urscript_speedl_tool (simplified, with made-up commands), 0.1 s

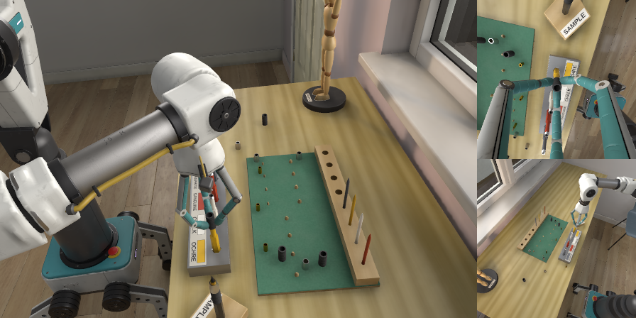R -96 545 462, 0 100 0, -96 0 28, 11, tips 0 -13 198, 12 6 199, -8 6 199. Base. Camera 1411, -5 65 76, 100 8 0

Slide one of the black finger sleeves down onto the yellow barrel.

speedl(in_tool([0.001, 0.001, -0.014, 0.00, 0.00, 0.00]), a=5)
rq_move(236)
set_thumb([0.000, -0.009, 0.001])
set_index([0.004, 0.013, 0.002])
set_middle([-0.005, 0.013, 0.003])
set_base([0.000, 0.000, 0.00])
